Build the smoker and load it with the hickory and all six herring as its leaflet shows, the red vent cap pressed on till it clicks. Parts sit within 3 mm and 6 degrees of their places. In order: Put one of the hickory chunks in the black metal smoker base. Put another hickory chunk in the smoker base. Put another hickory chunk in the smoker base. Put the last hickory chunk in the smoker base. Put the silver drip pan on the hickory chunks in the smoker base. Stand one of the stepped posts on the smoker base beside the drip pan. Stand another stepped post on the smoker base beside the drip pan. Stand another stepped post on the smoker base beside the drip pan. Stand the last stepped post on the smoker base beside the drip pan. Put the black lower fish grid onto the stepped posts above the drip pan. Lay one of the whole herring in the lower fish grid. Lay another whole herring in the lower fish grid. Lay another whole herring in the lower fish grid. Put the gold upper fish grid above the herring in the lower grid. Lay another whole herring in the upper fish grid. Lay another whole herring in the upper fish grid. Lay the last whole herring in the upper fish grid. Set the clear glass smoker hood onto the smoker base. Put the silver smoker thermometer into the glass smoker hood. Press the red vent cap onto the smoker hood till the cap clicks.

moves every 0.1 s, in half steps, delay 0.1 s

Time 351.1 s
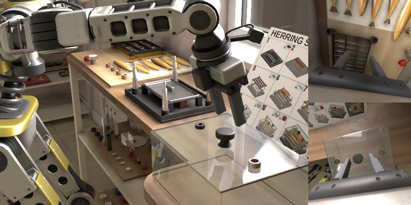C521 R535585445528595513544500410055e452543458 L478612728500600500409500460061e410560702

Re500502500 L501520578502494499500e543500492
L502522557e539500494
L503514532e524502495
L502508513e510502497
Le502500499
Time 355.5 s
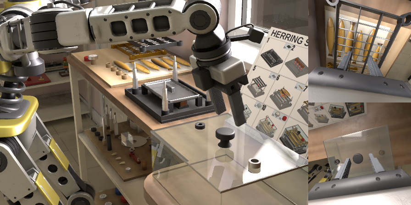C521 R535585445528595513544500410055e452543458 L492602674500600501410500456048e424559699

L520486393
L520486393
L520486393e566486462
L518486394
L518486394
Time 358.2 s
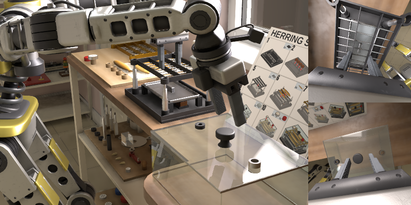C521 R535585445527595513544500410055e452544458 L510604588500600500410500456048e474556650

L500522500
L500522500
L500522500
L500520500
L498522501
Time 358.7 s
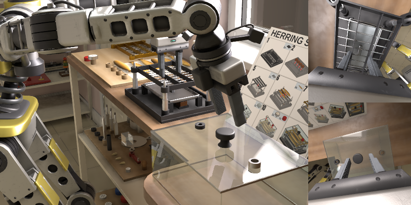C521 R535585445527595513544500410055e452544458 L510610588500600500410500456048e475559650

L498522501
L500518500
L500512500
hold
L500500500
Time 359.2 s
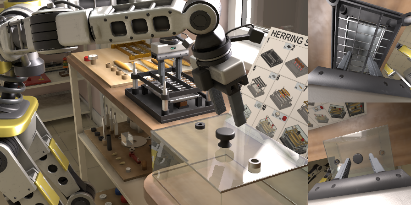C521 R535585445527595513544500410055e452544458 L510616588500600500410500456048e474562651

hold
hold
L500502500500500500510
hold
hold
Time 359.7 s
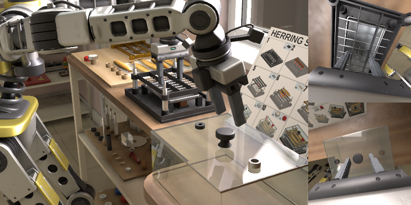C521 R535585445528595513544500410055e452544458 L510616588500600500410500456058e474562651

hold
L499490503
L499472503
L494462523
L481466556501500502500
L472478586501500502469
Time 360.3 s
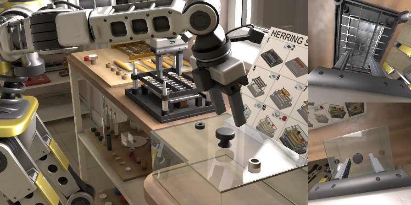C521 R535585444528595514544500410055e452544458 L509611592500600500410500456058e474560653

L467490599503500501500
L466498602504500503500
L465502603504500503500
L465506605504500503500
L465510605504500503500
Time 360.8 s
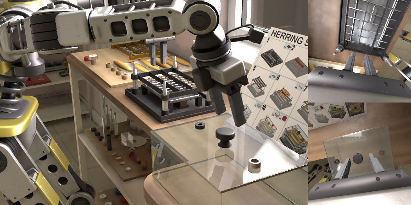C521 R535585445527595514544500410055e452544458 L499609618499600502410500456027e462559674

L465512605504500503500
L465512605505500502500
L467510604e423498557
L466510602504498503500e421498551
L466512602e420500545
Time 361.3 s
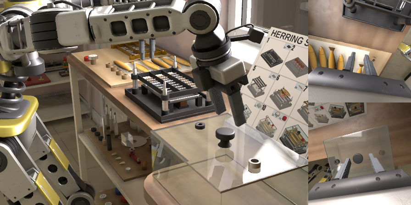C521 R535585445528595514544500410055e452543458 L490612646498600505410500456027e442560692

L465514605504500503500e418502537
L465514605505500502500
L465516605
L467516599503500501500
L471518593503500501500
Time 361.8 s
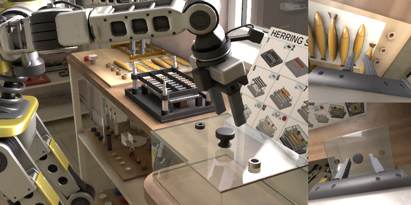C521 R535585445528595514544500410055e452544458 L480616673496600508410500456027e419561701

L474518578
L481520556
L489516532
L496508513
hold
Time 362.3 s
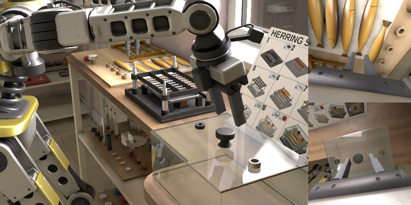C521 R535585445528595513544500410055e452543458 L474620689496600509410500456027e407561702

hold
L502518499503500501500
L502536499
L500540500
L500534500
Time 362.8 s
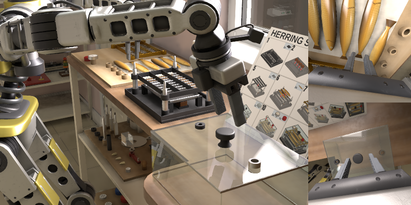C521 R535585445527595513544500410055e452543458 L474625689495599510410500456027e408561702

L500524500
L500514500
hold
hold
L500500500500502500496
